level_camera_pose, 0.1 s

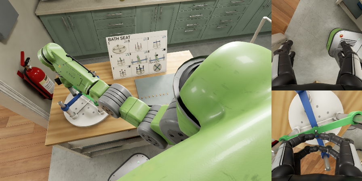R -323 610 390, 0 100 -1, 62 0 -79, 9, tips 19 -12 130, 18 13 132, -18 10 129, -18 -3 129. L -442 898 -258, 0 100 0, 67 0 74, 126, tips 18 74 147, 18 -74 147, -18 -74 147, -18 74 147. Base. Head -40 57. Camera 1633, 0 84 54, 100 0 0
R419653347500600499562500421009t500500500i500500500m500500500r500500500 L389724186500600500567500574126t500500500i500500500m500500500r500500500 B500500500 E500500

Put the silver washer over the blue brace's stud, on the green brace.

R419653347500600499562500421000t500504497i500493496m500498499r500501499
